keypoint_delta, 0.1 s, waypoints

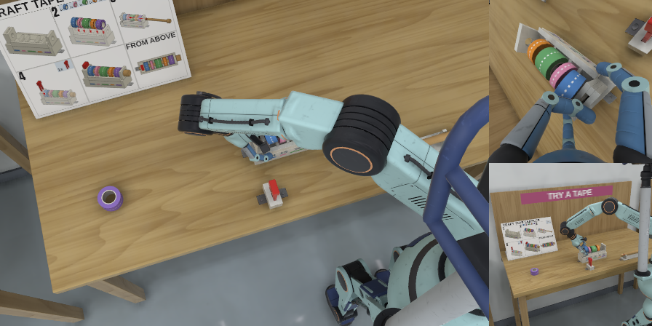R 63 1095 476, 60 77 19, -74 63 -23, 76, tips 0 27 103, 51 22 147, -51 22 147. Base. Camera 1189, 1 94 34, 100 -1 0

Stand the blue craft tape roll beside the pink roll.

R501502500496502500504496502t500501498i496498500m504498500 B500499500
